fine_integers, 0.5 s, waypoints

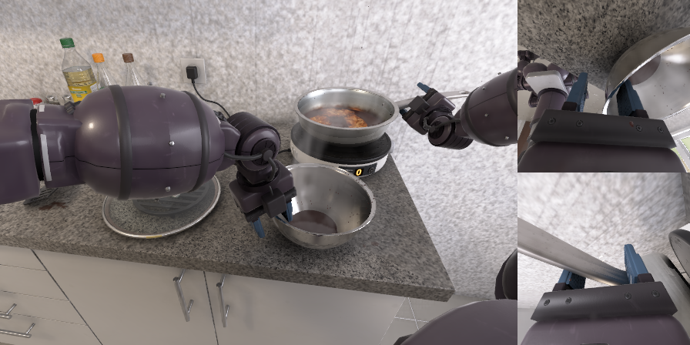R 514 -821 1075, 82 -56 7, 35 41 -84, 61. L 463 -286 985, -5 -22 -97, -16 -96 22, 48. Camera 191 -54 1342, 65 -49 -58, -60 -80 0
51437,-82138,107501,-3345,16132,-12668,6095,46348,-28562,98504,29072,-2410,-474,4828

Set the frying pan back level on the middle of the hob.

51238,-82629,105096,-2272,16221,-11834,5246,46574,-27123,103370,29076,-2342,-465,5128
